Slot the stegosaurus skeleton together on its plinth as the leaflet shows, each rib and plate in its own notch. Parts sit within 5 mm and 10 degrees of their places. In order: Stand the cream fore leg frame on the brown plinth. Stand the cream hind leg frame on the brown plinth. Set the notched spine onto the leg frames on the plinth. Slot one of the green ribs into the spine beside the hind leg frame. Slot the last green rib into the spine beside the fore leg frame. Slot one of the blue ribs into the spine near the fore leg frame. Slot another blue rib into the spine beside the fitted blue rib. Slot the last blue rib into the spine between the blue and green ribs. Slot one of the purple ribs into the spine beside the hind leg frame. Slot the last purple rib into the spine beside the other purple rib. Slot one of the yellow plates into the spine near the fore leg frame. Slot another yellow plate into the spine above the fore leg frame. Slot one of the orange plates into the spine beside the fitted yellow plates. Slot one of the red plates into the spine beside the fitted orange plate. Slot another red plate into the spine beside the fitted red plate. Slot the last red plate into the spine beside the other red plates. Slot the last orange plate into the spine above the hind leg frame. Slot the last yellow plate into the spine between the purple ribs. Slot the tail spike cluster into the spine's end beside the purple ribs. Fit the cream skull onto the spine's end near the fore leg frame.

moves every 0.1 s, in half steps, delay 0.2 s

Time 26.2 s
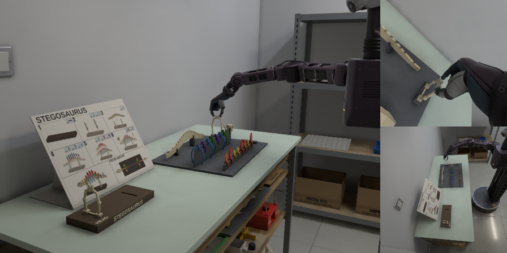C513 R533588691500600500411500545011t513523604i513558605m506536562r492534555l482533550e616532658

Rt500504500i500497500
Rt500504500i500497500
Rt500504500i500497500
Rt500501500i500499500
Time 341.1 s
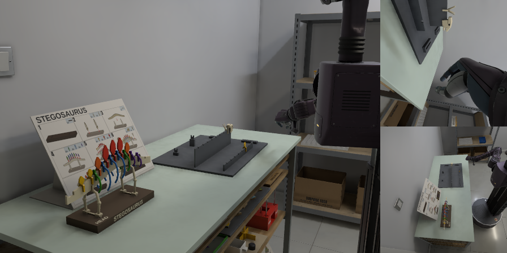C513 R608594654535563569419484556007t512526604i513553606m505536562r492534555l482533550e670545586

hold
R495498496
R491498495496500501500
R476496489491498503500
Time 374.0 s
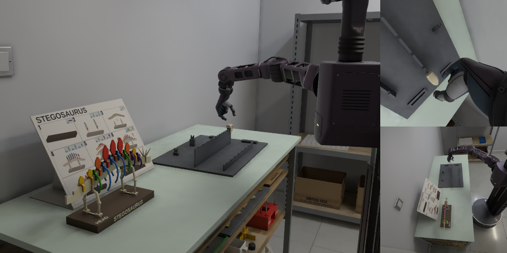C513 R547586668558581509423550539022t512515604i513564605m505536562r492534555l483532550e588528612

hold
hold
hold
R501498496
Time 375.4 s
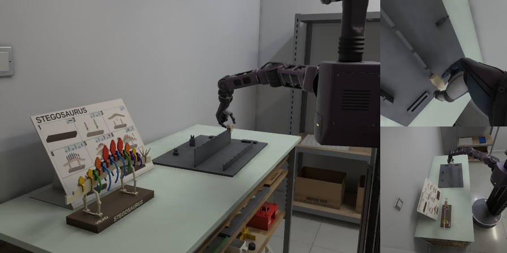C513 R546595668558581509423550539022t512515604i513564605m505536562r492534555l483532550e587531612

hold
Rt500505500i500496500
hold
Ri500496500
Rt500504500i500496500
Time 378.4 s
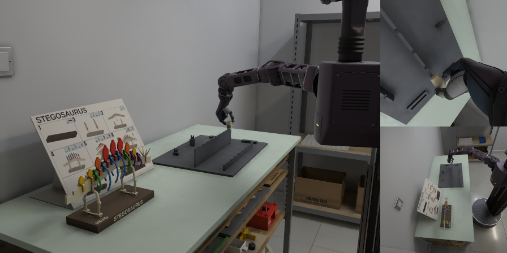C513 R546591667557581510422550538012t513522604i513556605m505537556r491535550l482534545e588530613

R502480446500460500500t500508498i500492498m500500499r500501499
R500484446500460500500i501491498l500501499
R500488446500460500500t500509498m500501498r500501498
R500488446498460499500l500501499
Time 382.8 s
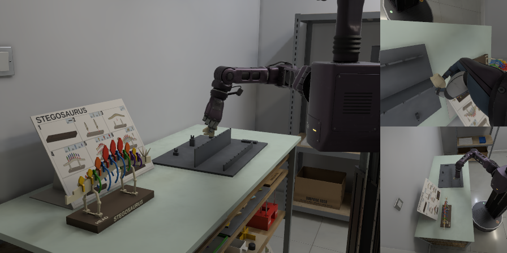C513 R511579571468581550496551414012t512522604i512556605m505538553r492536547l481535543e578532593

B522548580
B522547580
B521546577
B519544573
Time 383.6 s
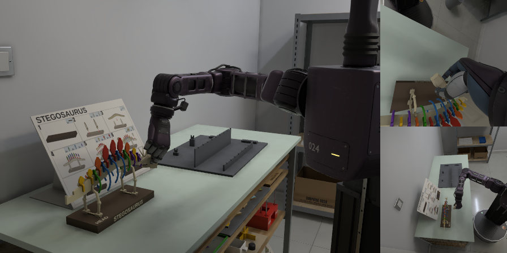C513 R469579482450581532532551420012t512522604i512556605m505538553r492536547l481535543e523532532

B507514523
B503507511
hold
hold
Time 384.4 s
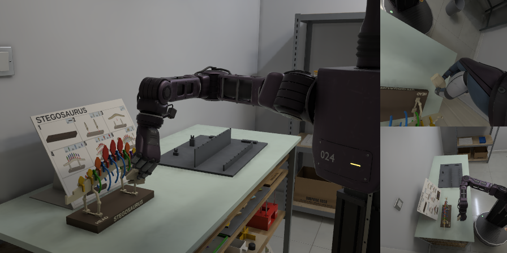C513 R466579462448581527540551424012t512522604i512556605m505538553r492536547l481535543e516532519

hold
R498498499500498500500
R492498498500496500500t501509498
R476494497500490500500
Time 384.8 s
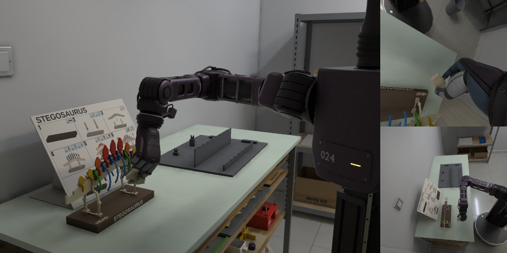C513 R466579462447581527540551424012t512522604i512556605m505538553r492536547l481535543e516532519

R457492497500482500500
R432490496500472500500
R414488495502466501500
R406488494502462501500
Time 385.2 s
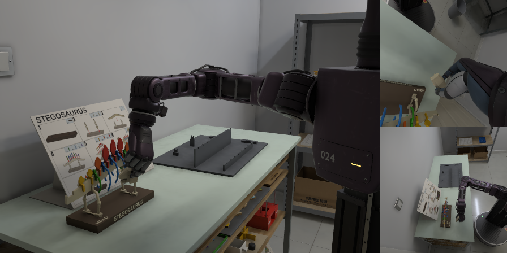C513 R458577461445581520549551429012t512522604i512556605m505538553r492536547l481535543e512530516

R404490494501460502500
R405494496499460502500
R407498497499460502500
R418506496502464501500
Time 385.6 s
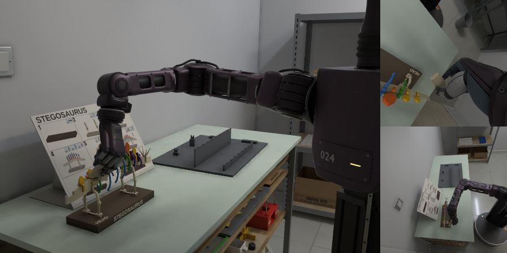C513 R439576460442581505565551444012t512522604i512556605m505538553r492536547l481535543e501526505

R432516496501472502500e456498432
R457526497501482502500e469506451
R477530499501490502500e485510473
R494526500e491510487
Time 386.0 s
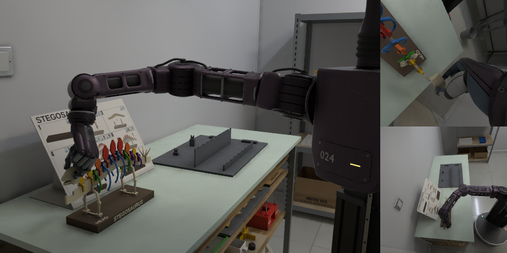C513 R424579459442581494575551458012t512522604i512556605m505538553r492536547l481535543e493525492

R500518500
R502510499
R504504499
hold
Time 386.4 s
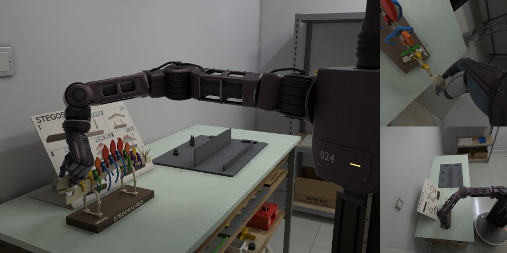C513 R423583459442581493576551460012t512522604i512556605m505538553r492536547l481535543e492527490

hold
R502498499
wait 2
R502500499502500501500
R502504499506498502500
R502506499507496504500
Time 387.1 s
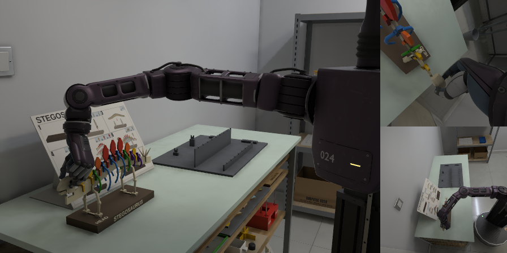C513 R423584459441581493576551460012t512522604i512556605m505538553r492536547l481535543e492527491

R502508499
R502508499
R504508499
R502508499
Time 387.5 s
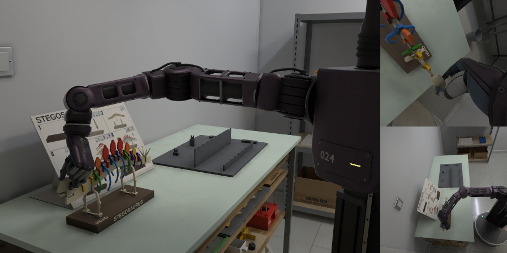C513 R423585459440580495575554463012t512522604i512556605m505538553r492536547l481535543e492527491

R502508501
R502508499
R502508499
R502508499
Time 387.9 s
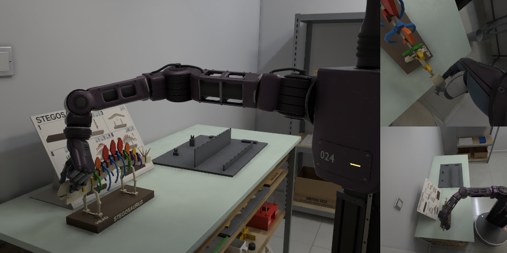C513 R423587459440580495575554463012t512522604i512556605m505538553r492536547l481535543e491528490

R502508499
R502506499
R504504499
R502502499
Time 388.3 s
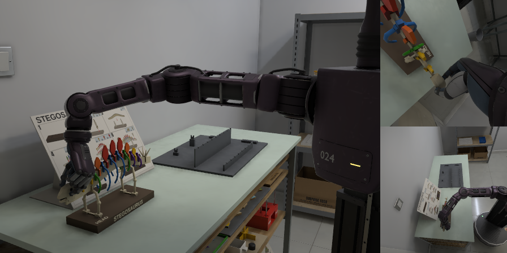C513 R423589459440580495575554463012t512522604i512556605m505538553r492536547l481535543e491529490

hold
hold
hold
hold
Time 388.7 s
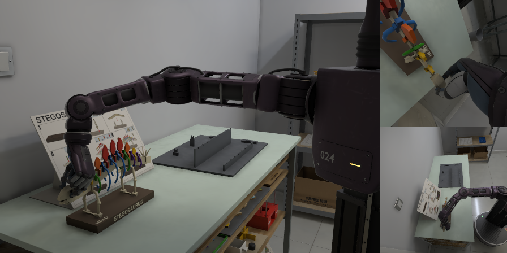C513 R423590459440580495575554463012t512522604i512556605m505538553r492536547l481535543e491529490

hold
R504498501
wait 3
Rt501506498i501494498
Rt500502500i500498500
Rt500499500i500501500
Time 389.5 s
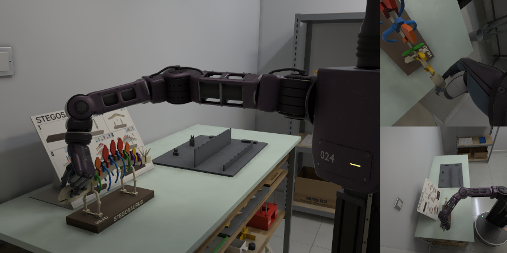C513 R423590459440580495575554463012t512522604i512556605m505538553r492536547l481535543e491529490

Rt500497500i500503500
Rt500495500i500505500
Rt500493500i500508500m500499504r500498502l501498502
Rt500495500i500505500m500498506r500497503l500499502
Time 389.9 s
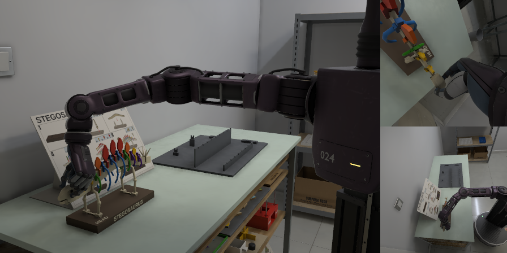C513 R423590459440580495575554463015t513520605i512558605m505538553r492536547l481535543e491529490

Rm500498506r500499505l500499504
Rm500500505r500500503
Rm500500504r500500502l501498503
Rr500500502l501499503
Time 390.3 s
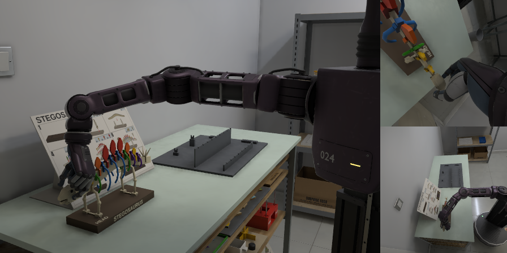C513 R423590459440580495575554463023t512515605i512564605m505536559r492534551l481534546e491529490

R502494499
R502486499r500500502
R504464499t500501500r500500502l500500501
R504438499500502500500
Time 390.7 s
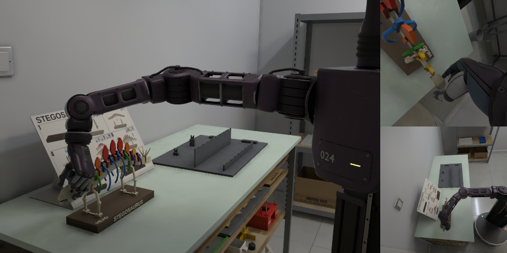C513 R423589459440580495575554463023t512514605i512564605m505536562r492534553l482533549e491529490

R507408498500506500500e508458507
R511392497498510499500e512446508
R520388498494522498500e517442513
R528398498490532497500e521452521
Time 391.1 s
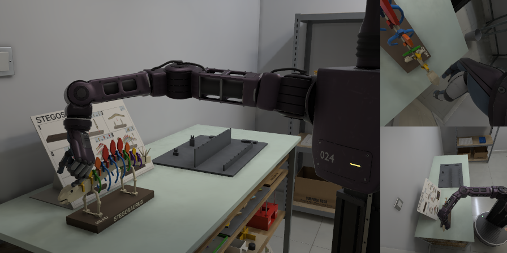C513 R424576459440580496574554461022t513515605i512564605m505536562r492534555l482533550e493522492

R532414497487538496500
R534428498487538496500
R535442496487538496500
R533450495489538497500
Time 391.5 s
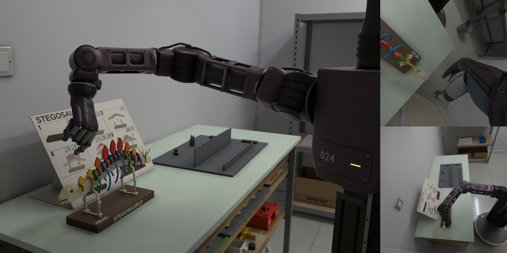C513 R428559459441581502567550445022t513515605i512564605m505536562r492534555l482533550e496515496

R528460496489534497500
R521470498490526497500
R515482498494516498500
R509492499498508499500
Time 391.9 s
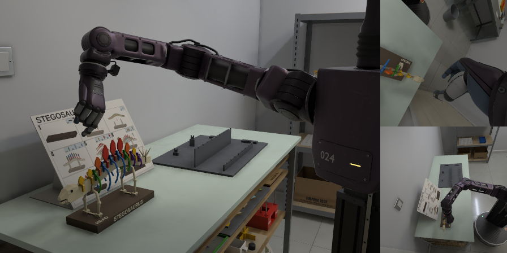C513 R435548459445583510550543425022t513515605i512564605m505536562r492534555l482533550e501514502

hold
hold
R501498498500500500500
hold
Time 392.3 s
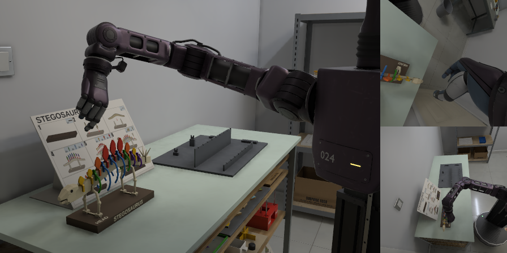C513 R436547459446583512546541421022t513515605i512564605m505536562r492534555l482533550e502514503

hold
hold
hold
hold
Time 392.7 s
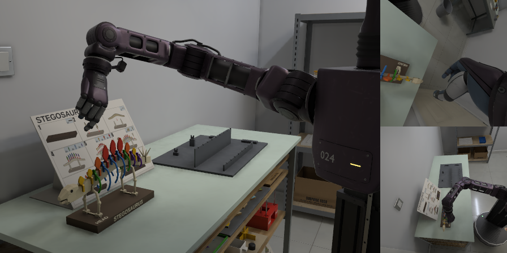C513 R436547459446583512546541421022t513515605i512564605m505536562r492534555l482533550e502514503

hold
hold
hold
hold
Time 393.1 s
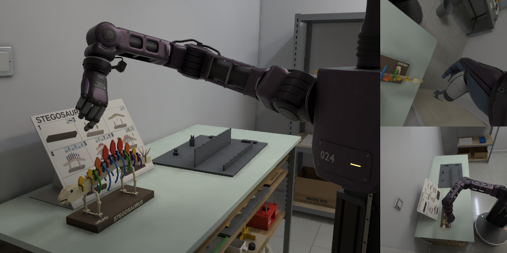C513 R436547459446583512546541421022t513515605i512564605m505536562r492534555l482533550e502514503

done
